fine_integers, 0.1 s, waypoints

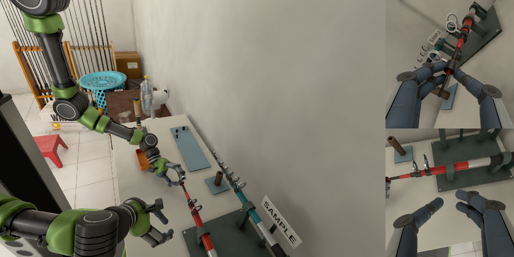R 482 -181 177, 61 16 -78, 28 -96 2, 20, tips 0 -19 145, 12 18 146, -12 17 147. L 521 61 81, 80 -60 5, -23 -38 -90, 9, tips 0 13 145, 12 -16 147, -12 -10 145. Base. Camera 512 -446 747, 5 79 -61, 100 0 9
48209,-18061,17722,-28624,-4224,-10138,1963,0,-1915,14542,1151,1788,14618,-1152,1727,14674,52090,6111,8090,-12486,15111,-20011,920,0,1341,14514,1152,-1554,14669,-1151,-1022,14520,0,0,0

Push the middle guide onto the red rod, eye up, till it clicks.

48220,-18080,17711,-28622,-4228,-10141,1975,0,-1957,14579,1151,1799,14612,-1151,1762,14685,53321,2983,8076,-11002,14986,-19854,0,0,690,14310,1151,-724,14372,-1152,-773,14420,-1,-9,-2
